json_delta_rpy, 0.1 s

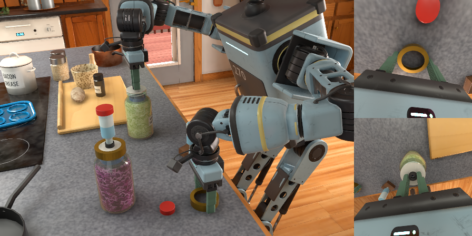R 509 -6 188, 0 -1 -100, 1 -100 1, 21. L 423 401 14, 0 0 -100, -1 -100 0, 72. Base. Camera 667 1030 592, -24 -86 -46, -96 29 -3

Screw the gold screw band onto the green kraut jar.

{"right": {"grip": 0.00}, "left": {"position": {"x": -0.4, "y": -0.2, "z": -0.1}, "grip": 0.57}}
